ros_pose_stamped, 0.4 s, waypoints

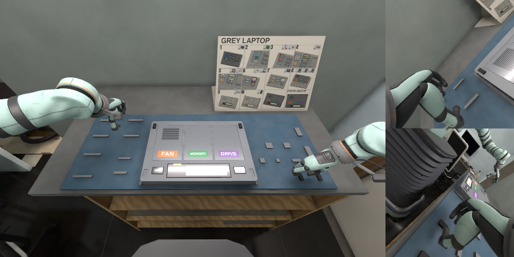R 360 -355 24, 0 0 -100, 0 100 0, 12, tips 14 22 90, 14 57 91, 5 37 63. L 514 240 115, 0 0 -100, -100 3 0, 31, tips 13 -9 92, 13 -70 92, 5 -36 62. Base. Head 0 43. Camera 140 -1 525, 64 0 -77, 0 -100 0
right_pose: {position: {x: 0.3600, y: -0.3545, z: 0.0236}, orientation: {x: 0.001, y: -1.000, z: -0.001, w: 0.000}}
right_gripper: {position: 0.0123}
right_thumb: {thumb_x: 0.0138, thumb_y: 0.0218, thumb_z: 0.0904}
right_index: {index_x: 0.0144, index_y: 0.0568, index_z: 0.0912}
right_middle: {middle_x: 0.0053, middle_y: 0.0367, middle_z: 0.0626}
left_pose: {position: {x: 0.5138, y: 0.2400, z: 0.1151}, orientation: {x: -0.697, y: 0.717, z: 0.001, w: 0.002}}
left_gripper: {position: 0.0315}
left_thumb: {thumb_x: 0.0129, thumb_y: -0.0089, thumb_z: 0.0917}
left_index: {index_x: 0.0127, index_y: -0.0697, index_z: 0.0917}
left_middle: {middle_x: 0.0053, middle_y: -0.0361, middle_z: 0.0618}
base: {forward: 0.0000, left: 0.0000, turn_left: 0.000}
head: {pan: -0.001, tilt: 0.752}

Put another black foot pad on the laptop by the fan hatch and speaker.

right_pose: {position: {x: 0.3591, y: -0.3537, z: 0.0083}, orientation: {x: 0.001, y: -1.000, z: -0.001, w: 0.000}}
right_gripper: {position: 0.0122}
right_thumb: {thumb_x: 0.0138, thumb_y: 0.0217, thumb_z: 0.0904}
right_middle: {middle_x: 0.0052, middle_y: 0.0365, middle_z: 0.0632}
left_pose: {position: {x: 0.5137, y: 0.2401, z: 0.1151}, orientation: {x: -0.697, y: 0.717, z: 0.001, w: 0.002}}
left_gripper: {position: 0.0317}
left_thumb: {thumb_x: 0.0128, thumb_y: -0.0086, thumb_z: 0.0917}
left_index: {index_x: 0.0127, index_y: -0.0699, index_z: 0.0918}
left_middle: {middle_x: 0.0053, middle_y: -0.0361, middle_z: 0.0619}
base: {forward: 0.0000, left: -0.0001, turn_left: 0.000}
